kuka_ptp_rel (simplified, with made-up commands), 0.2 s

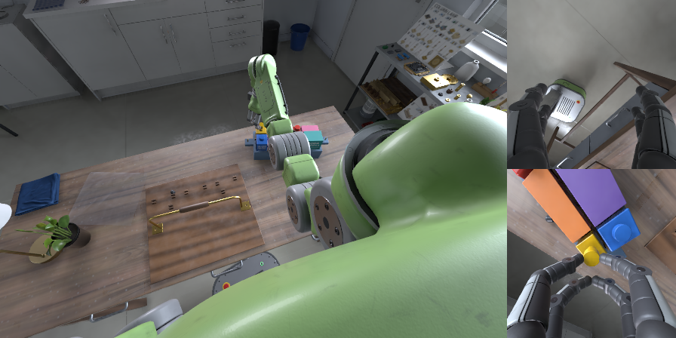R joints 17 24 43 39 135 130 -1, 607 -355 144, 4 2 -100, -45 89 0, 20, tips 19 -18 146, 18 19 147, -18 7 143, -18 -7 143. L joints 93 -18 70 59 124 143 -122, 63 597 124, 0 0 -100, 89 45 0, 126, tips 18 74 147, 18 -74 147, -18 -74 147, -18 74 147. Torso joints 812. Base. Head -30 60. Camera 91 -33 782, 43 -25 -87, -50 -87 0

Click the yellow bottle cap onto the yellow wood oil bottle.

R: PTP_REL {A1 -0.04, A2 -0.33, A3 -0.17, A4 0.34, A5 0.08, A6 -0.22, A7 0.66}
R: GRIP(5.8)
